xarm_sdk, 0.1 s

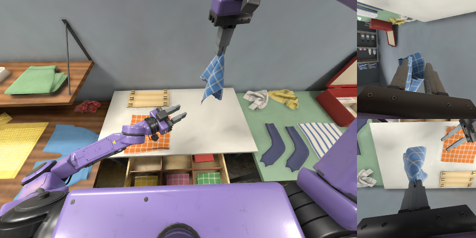R 499 -145 546, 0 0 -100, -18 98 0, 3. L 416 -19 330, 56 -81 -17, 83 56 9, 35. Base. Camera 119 -2 749, 53 -2 -85, -3 -100 0
right.set_servo_cartesian([498.6, -144.9, 545.6, -179.9, 0.1, -169.7])
right.set_gripper_position(29)
left.set_servo_cartesian([415.6, -19.1, 330.1, 154.0, 78.8, 98.5])
left.set_gripper_position(312)
base.move(0.0, 0.0, 0.0)

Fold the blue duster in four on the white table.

right.set_servo_cartesian([501.8, -144.0, 557.0, -179.9, 0.0, -177.7])
right.set_gripper_position(0)
left.set_servo_cartesian([417.7, -41.4, 340.3, 140.7, 86.8, 87.1])
